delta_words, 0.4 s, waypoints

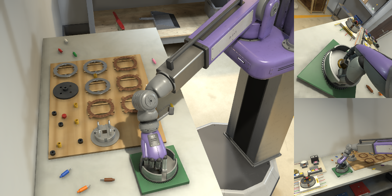R 39 964 736, 0 100 -1, 28 0 -96, 14, tips 18 23 104, 17 72 106, 7 33 73, -7 29 66, -17 31 58. Base. Camera 1847, 0 67 74, 100 0 0

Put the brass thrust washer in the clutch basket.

R up 7 open 1t500499500i499500500m500500500r500500500l501500500 B500500500
